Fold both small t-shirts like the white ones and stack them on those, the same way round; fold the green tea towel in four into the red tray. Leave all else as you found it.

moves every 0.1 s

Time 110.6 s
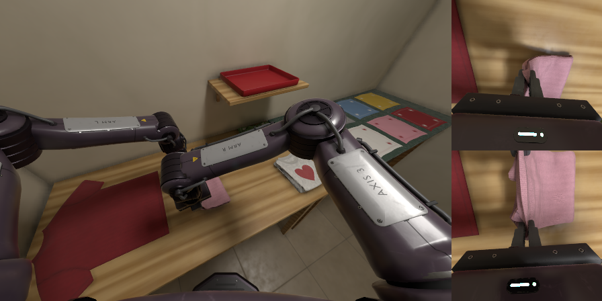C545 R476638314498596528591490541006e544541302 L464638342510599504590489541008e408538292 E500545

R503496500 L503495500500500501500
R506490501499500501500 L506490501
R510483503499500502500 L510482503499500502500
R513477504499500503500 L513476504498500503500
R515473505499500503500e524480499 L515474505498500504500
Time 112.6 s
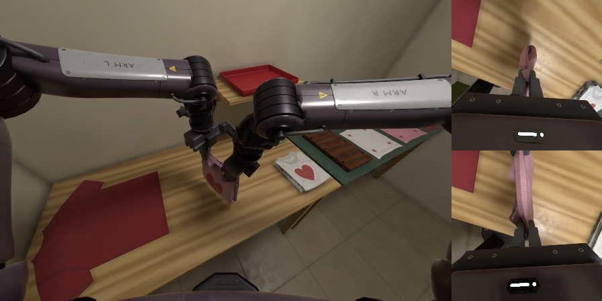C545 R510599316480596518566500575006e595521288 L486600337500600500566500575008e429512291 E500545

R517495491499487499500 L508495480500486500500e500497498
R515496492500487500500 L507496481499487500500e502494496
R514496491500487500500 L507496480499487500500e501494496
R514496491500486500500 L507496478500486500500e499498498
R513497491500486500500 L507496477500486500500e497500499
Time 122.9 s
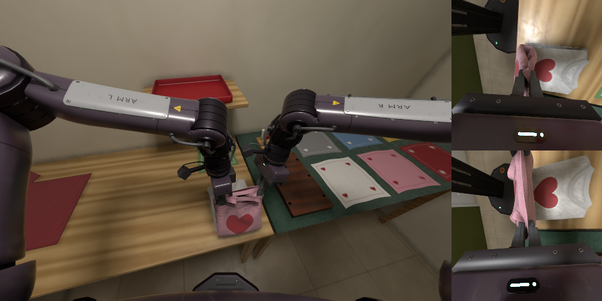C545 R530611309479595475476520595006e604528284 L500612302505598481476520595008e427520295 E500545

R495506514 L495507513499500500500
R495507513e486498509 L495508513
R495508512500500499500e485499510 L495508512
R496508512 L496508512
R496509512499499500500 L496509512499500500500
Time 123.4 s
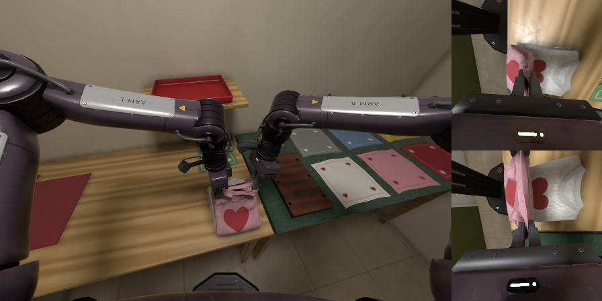C545 R528616317480595474477521595006e598529289 L497616310505598480476521595008e428522296 E500545

R496509512 L496510511
R496510511 L496510511
R496509509500500500500 L496508509500499499500
R497507506 L496507506
R497506504 L497506504
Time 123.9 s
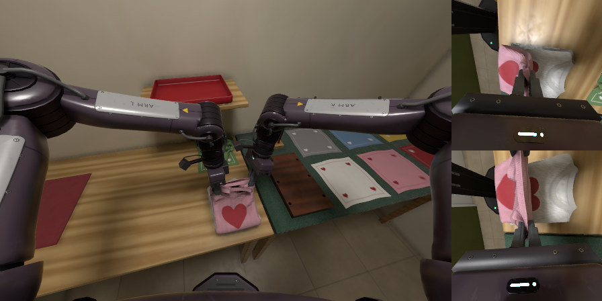C545 R526621323480594473476522595006e593531293 L495622315506598479476522595008e429525298 E500545

R498504503 L499504503
hold
L499500500499500500500
R500499499499500500500 Le504498500
hold
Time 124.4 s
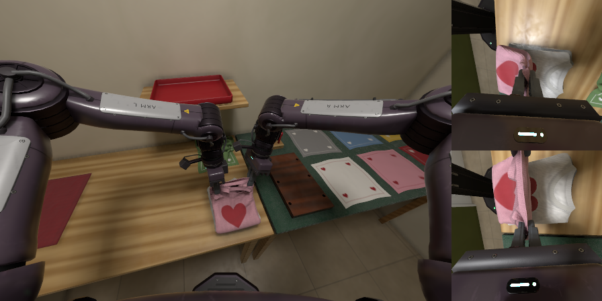C545 R525622324480594473476522594006e592532294 L495623317506597478476523594008e430525298 E500545

hold
hold
hold
L500499499
L501499499
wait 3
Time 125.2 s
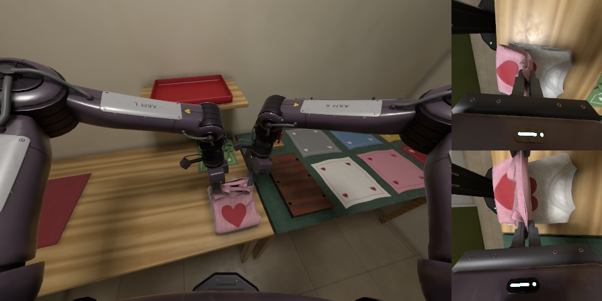C545 R526622324480594472476523594006e591532294 L495623317506597478476523594008e430525298 E500545

R499502501 L498502501
R498505504 L498504504
R497508507 L497508507
R497510509 L496510509
R496511509 L496512510
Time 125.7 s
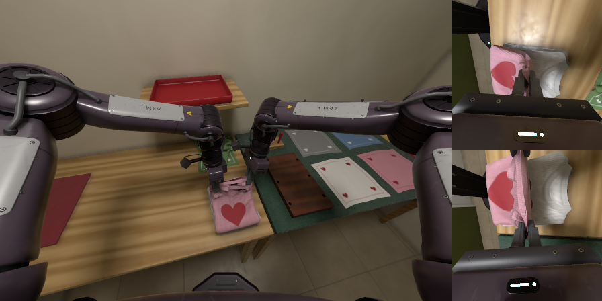C545 R524626328480594472476523594006e588533296 L494627321506597478476523594008e431527299 E500545

R496511509 L497511509
R497512509 L497511509
R497511509 L497512509
R497511508500501499500 L497512509500500500500
R497512508 L497512509
